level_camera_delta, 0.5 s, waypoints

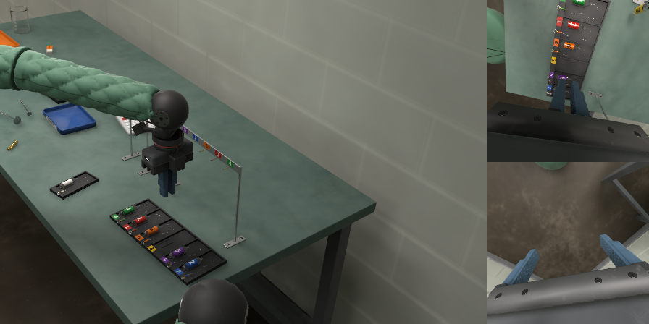R 3 785 544, 0 100 0, 1 0 100, 110. L -118 834 1165, 0 100 0, 74 0 68, 10. Camera 998, 4 54 84, 100 -7 0

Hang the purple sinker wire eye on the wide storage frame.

R500500501500500500500 L517563438500390500500
